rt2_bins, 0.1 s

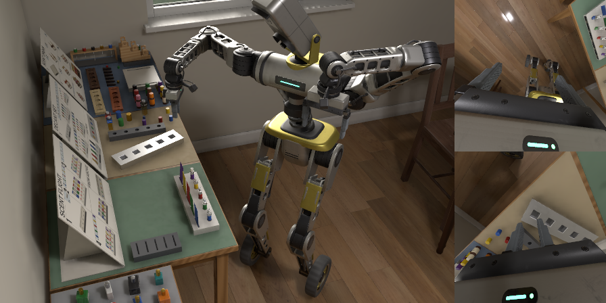R 191 -460 938, 0 0 -100, 92 39 0, 28. L 337 221 1191, 0 0 -100, 0 -100 0, 110. Base. Camera 1532 627 2015, -68 -43 -60, -53 85 0

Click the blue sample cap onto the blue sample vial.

0 115 113 128 129 127 114 190 128 128 128 128 128 128 0 128 128 128
